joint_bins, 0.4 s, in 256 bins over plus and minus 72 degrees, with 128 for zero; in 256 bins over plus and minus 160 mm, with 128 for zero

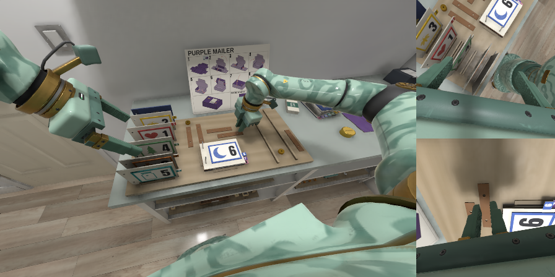R joints 82 62 -83 108 -130 92 110, 489 -301 73, 13 8 -99, -99 2 -13, 16. L joints 121 44 -96 121 130 -73 16, 416 68 266, 8 -46 -88, -99 -17 0, 110. Torso joints 296. Base. Head -21 51. Camera 154 -27 505, 58 -22 -78, -36 -93 0

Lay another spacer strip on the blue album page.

130 120 126 118 127 139 133 38 128 128 128 128 128 128 128 255 128 128 128 128 128 128
